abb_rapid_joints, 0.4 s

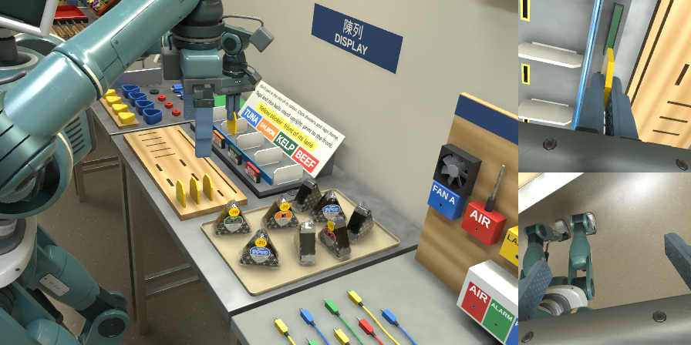R joints 165 58 -125 99 -49 116 -142, 324 -330 413, 0 0 -100, 0 -100 0, 110. L joints 87 50 -77 86 88 -100 -39, 515 295 147, 0 -1 -100, -96 -26 0, 4. Torso joints 386. Base. Camera 229 -979 725, 24 83 -50, 97 -25 7
T_ROB_R: MoveAbsJ [165.1,58.1,-125.5,99.2,-49.4,115.5,-141.6], vmax, fine, tool0;
T_ROB_R: g_MoveTo 110.0;
T_ROB_L: MoveAbsJ [86.7,49.9,-77.2,86.5,87.6,-100.0,-38.6], vmax, fine, tool0;
T_ROB_L: g_MoveTo 4.0;
Set_torso [385.8];
Set_base [0.0,0.0,0.0];

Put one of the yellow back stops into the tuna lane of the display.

T_ROB_R: MoveAbsJ [165.1,58.2,-125.5,99.4,-49.5,115.4,-141.5], vmax, fine, tool0;
T_ROB_L: MoveAbsJ [88.4,51.4,-78.2,66.4,84.8,-99.2,-60.2], vmax, fine, tool0;
T_ROB_L: g_MoveTo 0.0;
Set_torso [386.6];
Set_base [-0.1,0.0,0.0];
